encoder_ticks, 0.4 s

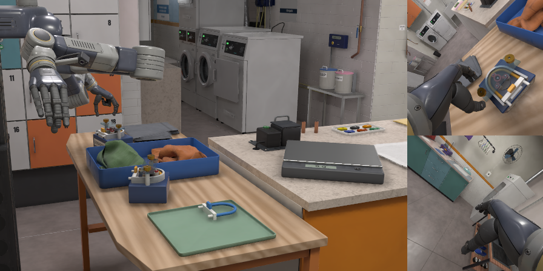R joints 37 90 76 123 -43 -85 -75, 83 -626 425, 0 -34 -94, 14 -93 34, 96, tips 15 -12 123, 21 106 124, 4 106 125, -13 107 122, -28 104 102. L joints 61 46 25 56 19 -92 -79, 341 660 163, 1 1 -100, -100 2 -1, 61, tips 16 -9 124, 24 -84 125, 6 -85 125, -10 -40 62, -21 -40 56. Torso joints 706. Base. Camera 48 -1781 699, 29 92 -26, 95 -30 1
2464,3073,2908,3447,1555,1076,1190,96,15,-12,123,21,106,124,4,106,125,-13,107,122,-28,104,102,2738,2571,2336,2689,2267,998,1144,61,16,-9,124,24,-84,125,6,-85,125,-10,-40,62,-21,-40,56,706,0,0,2048

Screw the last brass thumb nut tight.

2464,3073,2908,3447,1555,1076,1190,96,15,-12,123,21,106,124,4,106,125,-13,107,122,-28,104,102,2654,2434,2412,2960,2313,1054,1310,61,15,-8,124,23,-84,125,6,-86,125,-10,-40,65,-21,-39,59,706,0,0,2048
